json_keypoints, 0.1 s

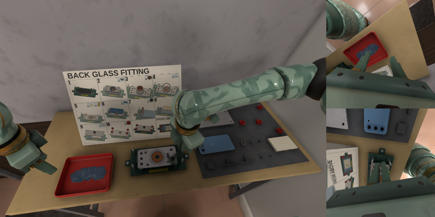R 369 -105 89, -1 -1 -100, -93 -37 1, 7. L 346 317 128, -1 0 -100, 71 71 -1, 56. Base. Head -7 49. Camera 153 -9 546, 66 -8 -75, -12 -99 0
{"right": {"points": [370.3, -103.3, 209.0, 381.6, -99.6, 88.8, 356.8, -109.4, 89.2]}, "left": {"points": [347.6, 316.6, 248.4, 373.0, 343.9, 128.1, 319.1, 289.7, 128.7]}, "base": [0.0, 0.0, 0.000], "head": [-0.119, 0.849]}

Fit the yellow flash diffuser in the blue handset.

{"right": {"points": [379.4, -41.1, 209.6, 390.7, -38.7, 89.4, 365.8, -43.4, 89.7]}, "left": {"points": [347.5, 316.9, 248.3, 372.9, 344.0, 128.0, 319.0, 289.8, 128.7]}, "base": [0.2, -0.2, 0.000]}
